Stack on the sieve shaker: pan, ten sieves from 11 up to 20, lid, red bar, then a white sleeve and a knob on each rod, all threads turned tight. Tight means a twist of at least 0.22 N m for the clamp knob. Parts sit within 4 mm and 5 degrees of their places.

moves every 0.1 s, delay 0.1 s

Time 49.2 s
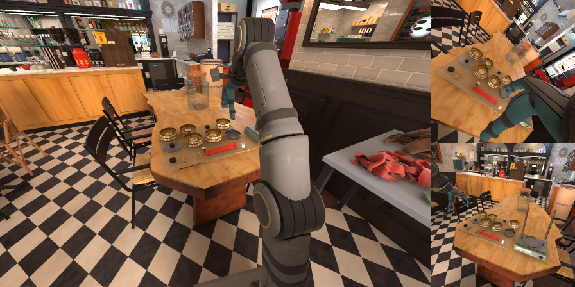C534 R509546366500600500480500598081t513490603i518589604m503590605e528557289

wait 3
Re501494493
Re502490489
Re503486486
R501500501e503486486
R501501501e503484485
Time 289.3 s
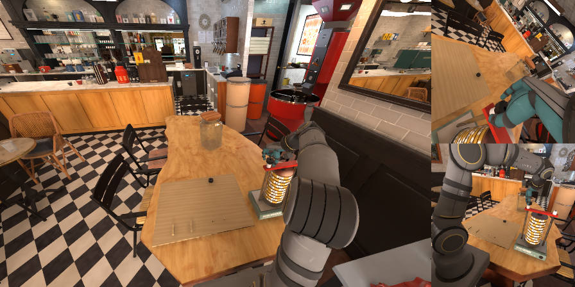C534 R559608376500600500443500582023t513515605i513564605m505537562e540556287

R518500511
R509500515
R497500519t500499500
R487500511
R485500499
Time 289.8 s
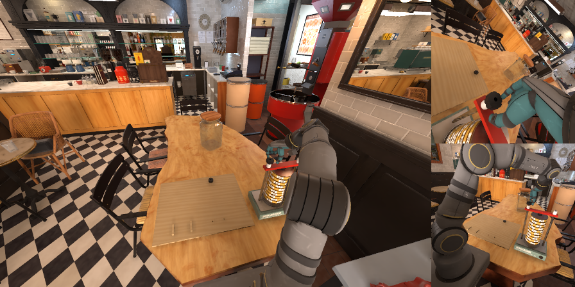C534 R562608382500600500443500582023t513515605i513564605m505537562e542559294

R483500490
R482500490
R491500486t503503500
R503499482t504505500
R513499489
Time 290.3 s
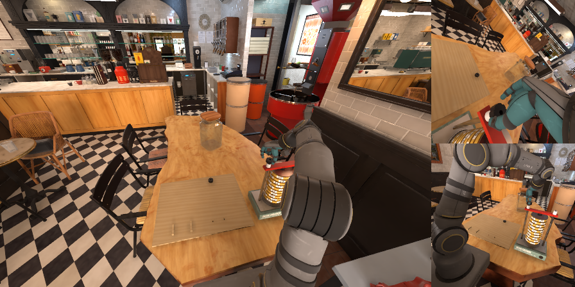C534 R557608378500600500443500582025t512513605i513564605m505537562e540556288

R515499502t501501500
R517501510
R518501511t499499500
R510501515
R497500519
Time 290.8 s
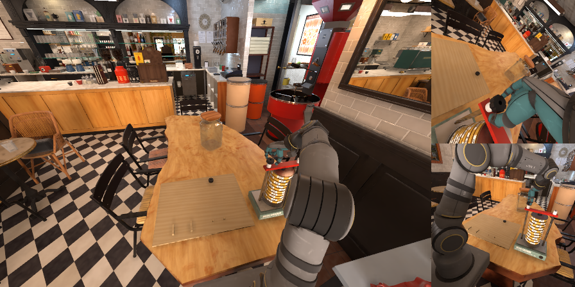C534 R563608378500600500443500582024t513515605i513567606m505537562e542558292

R487500512
R485500499
R483499490
R482499489t503502500
R491499486t504503500
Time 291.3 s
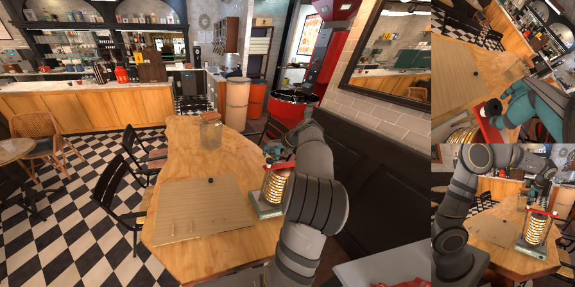C534 R559608380500600500443500582026t509511604i513564605m505537562e540557290

R503500482t504505500
R513500490t503505500
R515500502t500501500
R517500510
R518500511t499499500i500499500
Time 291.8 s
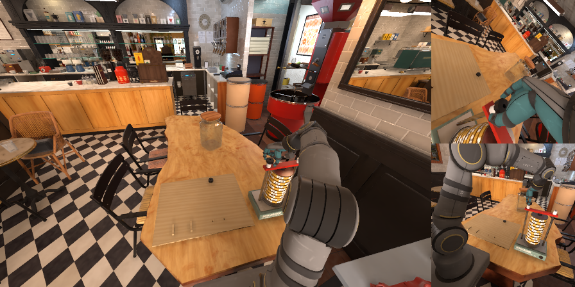C534 R560608377500600500443500582023t513516605i513565606m505537562e541557290

R510500515
R497500519
R487500511i500497500
R485500499i500499500
R483500490
